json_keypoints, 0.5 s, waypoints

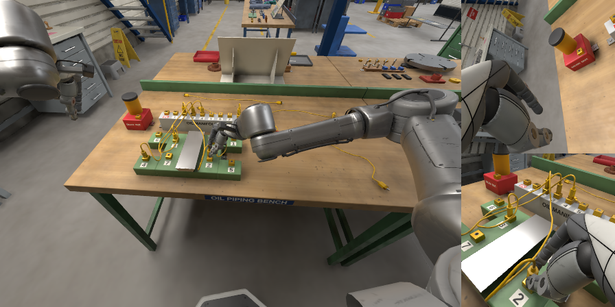R 586 -11 81, -10 47 -88, 98 17 -2, 1, tips 17 39 134, 18 62 136, 7 49 68, -11 47 60. L 626 345 254, -5 30 -95, -98 -18 0, 13, tips 15 -30 134, 16 -71 136, 7 -47 80, -11 -43 71. Base. Head -9 46. Camera 134 -12 532, 69 -11 -72, -15 -99 0
{"right": {"points": [598.1, -66.8, 186.0, 575.5, -12.4, 81.0, 595.7, -8.9, 80.5], "thumb": [16.6, 38.6, 134.1], "index": [18.2, 61.5, 135.6], "middle": [7.4, 49.0, 67.7], "ring": [-10.8, 46.8, 60.4]}, "left": {"points": [632.0, 308.5, 367.7, 609.4, 342.1, 253.5, 641.6, 347.8, 253.5], "thumb": [15.2, -30.1, 134.4], "index": [16.3, -71.2, 135.7], "middle": [7.2, -46.9, 79.6], "ring": [-10.7, -43.5, 71.3]}, "base": [0.0, 0.0, 0.000], "head": [-0.151, 0.801]}

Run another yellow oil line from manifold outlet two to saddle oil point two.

{"right": {"points": [598.4, -66.3, 168.9, 575.6, -12.3, 63.7, 595.3, -8.8, 63.2], "thumb": [21.6, 76.8, 116.0], "index": [25.3, 25.6, 115.6], "middle": [7.2, 48.8, 67.0], "ring": [-10.8, 46.6, 59.6]}, "left": {"points": [632.5, 308.5, 367.4, 609.7, 342.0, 253.3, 642.1, 347.8, 253.3], "index": [16.2, -70.9, 135.6], "middle": [7.0, -46.9, 79.4], "ring": [-10.7, -43.5, 71.4]}, "base": [-0.1, -0.2, 0.000]}
